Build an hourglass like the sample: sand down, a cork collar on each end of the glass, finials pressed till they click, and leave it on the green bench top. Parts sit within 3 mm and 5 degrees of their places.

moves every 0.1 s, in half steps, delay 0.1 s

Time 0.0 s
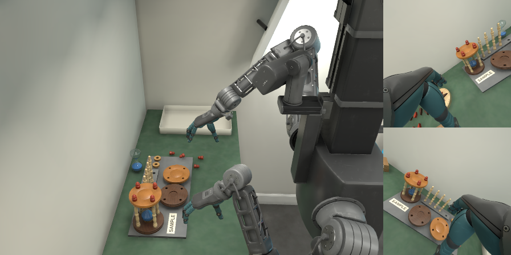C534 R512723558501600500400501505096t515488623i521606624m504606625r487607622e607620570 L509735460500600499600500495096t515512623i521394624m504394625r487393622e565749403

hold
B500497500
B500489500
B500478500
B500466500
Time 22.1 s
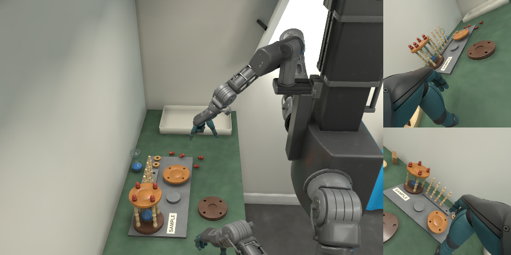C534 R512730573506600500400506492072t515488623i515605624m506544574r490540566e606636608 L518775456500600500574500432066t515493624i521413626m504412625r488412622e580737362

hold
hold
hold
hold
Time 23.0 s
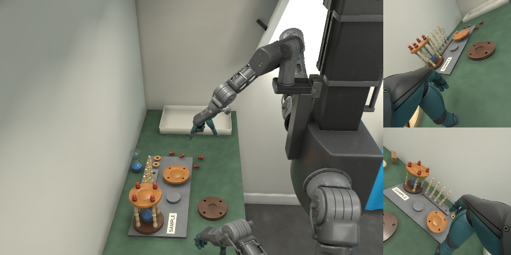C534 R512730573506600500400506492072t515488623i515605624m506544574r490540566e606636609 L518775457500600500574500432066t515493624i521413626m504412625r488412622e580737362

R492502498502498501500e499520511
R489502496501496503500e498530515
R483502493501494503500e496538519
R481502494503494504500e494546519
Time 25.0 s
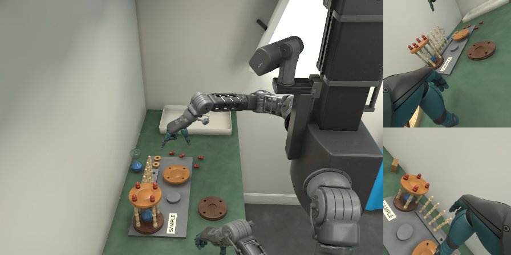C534 R481730557493600505403495475072t515488623i515605624m506544574r490540566e581711607 L518775457500600500574500432066t515493624i521413626m504412625r488412622e580737362

R480498470498498499500e461560451
R484500471497498496500e462554449
R486500472497498494500e467546449
R488498473497498496500e470538451
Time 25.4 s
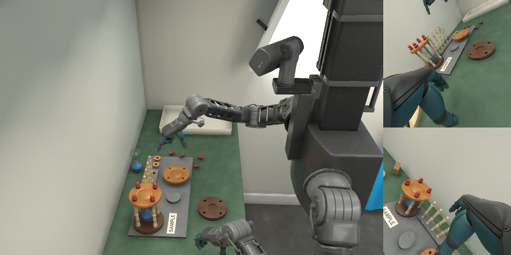C534 R477730551496600503404497473072t515488623i515605624m506544574r490540566e572723595 L518775457500600500574500432066t515493624i521413626m504412625r488412622e580737362

R491500475497498496500e474532456
R494502478497498496500e476528461
R495500481497498496500e479520468
R497498485499498497500e483514472
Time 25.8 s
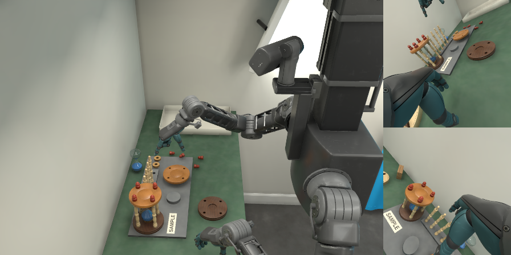C534 R476730546499600501404499472072t515488623i515605624m506544574r490540566e567730587 L518775457500600500574500432066t515493624i521413626m504412625r488412622e580737362

R498498487499498497500e488510480
Re493506487
R499502497
hold
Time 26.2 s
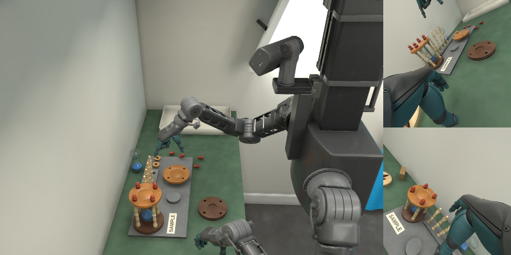C534 R475730544500600500404500471072t515488623i515605624m506544574r490540566e566731584 L518775457500600500574500432066t515493624i521413626m504412625r488412622e580736362

hold
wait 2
B500494500
B500483500
B500469500
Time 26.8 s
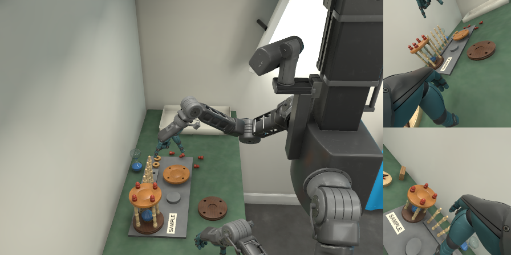C534 R475730544500600500404500471072t515488623i515605624m506544574r490540566e566731585 L518775457500600500574500432066t515493624i521413626m504412625r488412622e580736363

B500456501
B500447501
B500441501
B500439500
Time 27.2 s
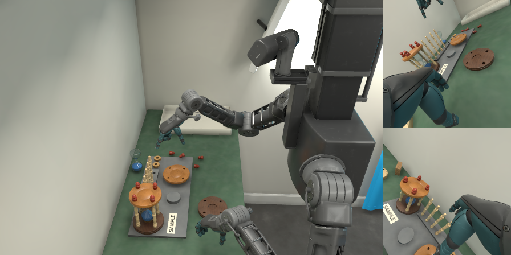C534 R476730565500600500404500471072t515488623i515605624m506544574r490540566e567731609 L519775478500600500574500432066t515493624i521413626m504412625r488412622e582736387

B500440500
B500446501
B500454501
B500465500
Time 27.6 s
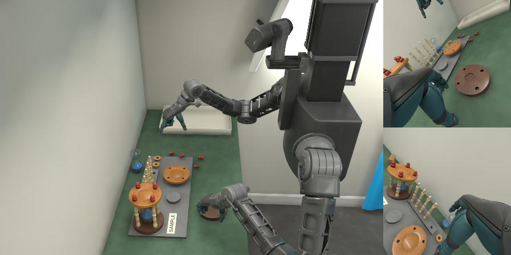C534 R478730591500600500404500471072t515488623i515605624m506544574r490540566e568731633 L520775504500600500574500433066t515493624i521413626m504412625r488412622e583737411

B500478500
B500491500
hold
hold
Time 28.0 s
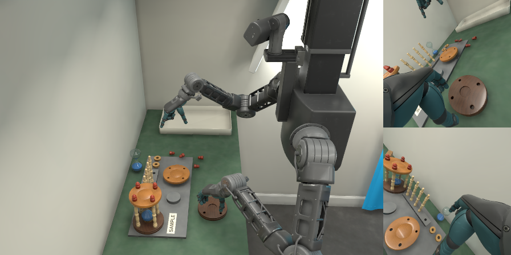C534 R478730599500600500404500471072t515488623i515605624m506544574r490540566e568731639 L521775512500600500574500433066t515493624i521413626m504412625r488412622e584737417

hold
hold
hold
hold
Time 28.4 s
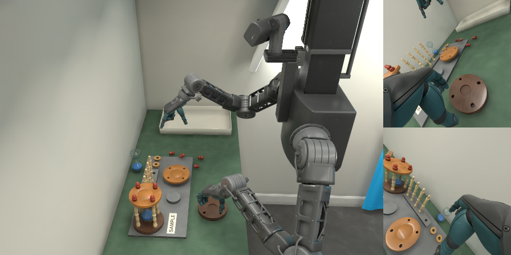C534 R478730598500600500404500471072t515488623i515605624m506544574r490540566e568731638 L521775511500600500574500433066t515493624i521413626m504412625r488412622e584737417

hold
hold
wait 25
R492518498t500504501i500492501 L501488482500504500500
R482538495t500512501i500483498 L499474461500510500500
